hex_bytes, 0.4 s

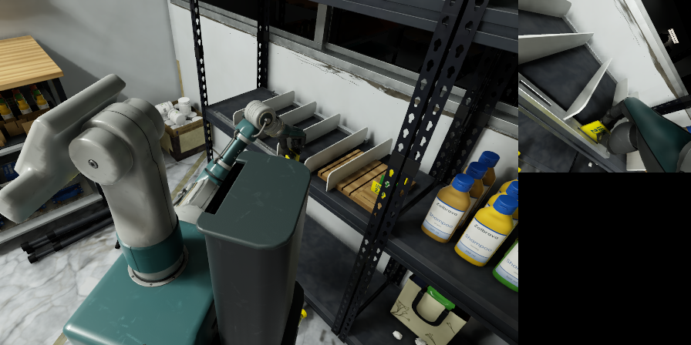R 122 645 872, 22 97 -11, 77 -10 63, 0, tips 15 40 124, 24 53 126, 7 54 125, -10 43 56, -22 42 51. Base. Camera 1360, 1 64 77, 100 -1 0

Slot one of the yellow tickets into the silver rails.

7F580A7DF7F17F97FEFFF800800800800800800800800800800800800800800800800800800
